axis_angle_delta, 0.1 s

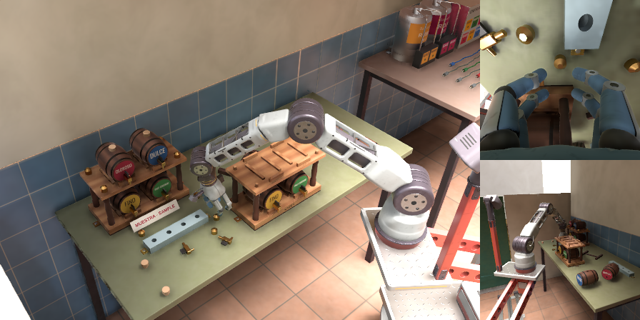R 915 -172 61, -21 -14 -97, 58 -81 0, 37, tips 18 -27 147, 18 26 146, -18 26 146, -18 -27 146. Base. Camera 925 1134 1329, -5 -78 -63, -100 6 0

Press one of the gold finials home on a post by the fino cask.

position: 0.0 0.0 -0.7; rotation: -0.08 -0.81 0.58 0.1; gripper: 3.7; index: 0.0 0.0 0.0; middle: 0.0 0.0 0.1; ring: 0.0 0.0 0.0
base: 0.0 0.0 0.0
